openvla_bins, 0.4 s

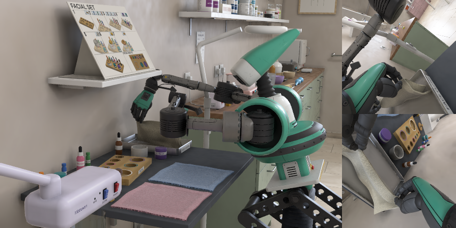R -139 25 2253, -24 79 56, -38 46 -80, 0, tips 17 44 122, 20 59 125, 3 53 125, -12 50 122, -27 52 109. L 31 49 2163, -25 79 55, -38 45 -81, 0, tips 17 -52 119, 22 -68 125, 4 -65 124, -13 -63 122, -27 -65 109. Base. Camera 1343, 2 -98 -18

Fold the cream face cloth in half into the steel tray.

124 142 121 126 128 129 0 128 128 128 128 128 128 128 128 128 128 128 128 128 128 128 124 142 121 126 128 129 0 128 128 128 128 128 128 128 128 128 128 128 128 128 128 128 128 128 128
